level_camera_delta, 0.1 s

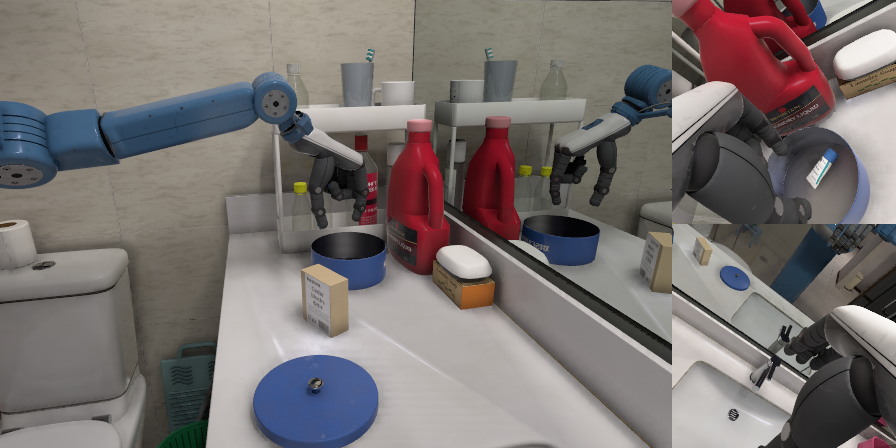R 56 -71 222, 0 100 0, 98 0 19, 136, tips 21 -15 175, 30 148 177, 6 149 178, -18 150 173, -40 147 146. L 2 284 871, 0 100 0, -86 0 -52, 38, tips 21 -26 178, 21 -109 180, 9 -62 105, -14 -57 94, -30 -56 84. Camera 1226, -1 33 94, 100 2 0

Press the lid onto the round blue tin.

R500500500500500500500 L500500500500500500548t500537499i500465498m500500499r500500500l500500500
